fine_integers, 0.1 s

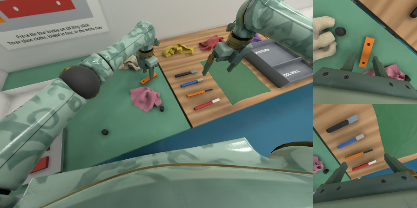R 457 -340 942, 0 0 -100, 0 -100 0, 110. L 586 -38 846, 0 0 -100, -85 -52 0, 48. Base. Head -10 62. Camera 159 -11 1283, 46 -8 -88, -17 -99 0
45747,-33997,94155,31402,19,-6,11000,58648,-3786,84584,27375,-15361,6,4814,0,0,0,-1722,10830

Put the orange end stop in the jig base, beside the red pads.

45742,-34005,94151,31400,9,4,11000,58689,-3848,84171,27372,-15349,15,4814,7,-16,1,-1720,10829
